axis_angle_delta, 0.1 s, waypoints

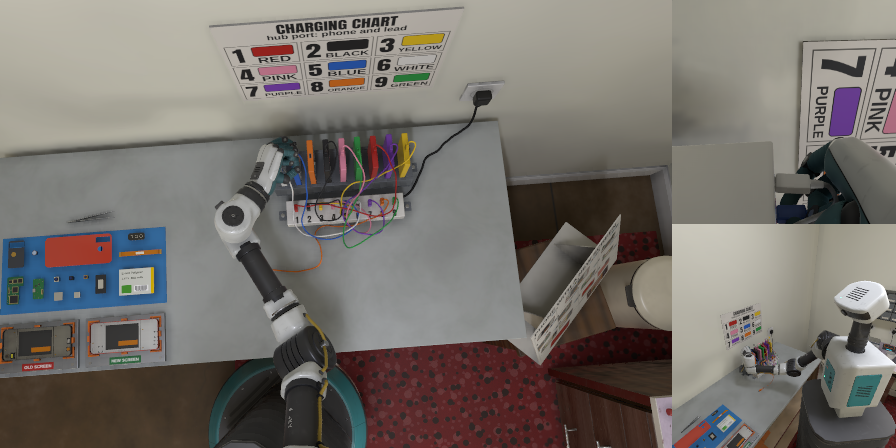R 475 -604 988, -30 -78 -55, 76 -55 36, 0, tips 11 40 101, 19 58 109, 7 45 62, -10 43 56, -22 42 51. Base. Camera 166 -430 2091, 13 -11 -99, -70 -71 -1

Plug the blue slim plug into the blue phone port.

position: -0.1 0.0 -0.6; rotation: 0.47 0.88 -0.04 1.1; thumb: 0.9 1.7 -0.9; index: 0.5 -2.3 -1.7; middle: 0.0 -0.1 0.2; ring: 0.1 -0.1 0.1; little: 0.1 -0.1 0.1
base: 0.0 0.0 0.0
